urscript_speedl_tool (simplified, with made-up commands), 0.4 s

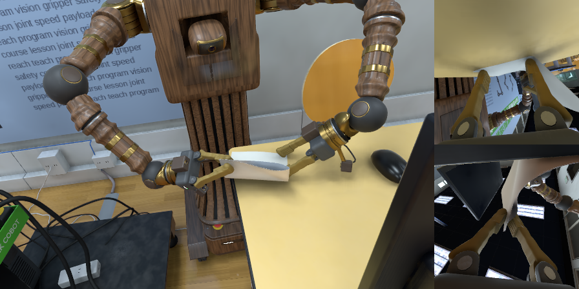R -28 387 441, 90 -31 -29, 16 -38 91, 1. L 107 447 499, -75 64 15, -20 0 -98, 69. Camera 1207, -8 60 80, 99 13 0

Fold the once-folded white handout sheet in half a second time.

right: speedl(in_tool([0.010, 0.076, -0.003, -0.32, 0.00, -0.87]), a=5)
right: rq_move(255)
left: speedl(in_tool([0.002, -0.006, -0.020, -0.45, 0.01, -0.12]), a=5)
left: rq_move(78)
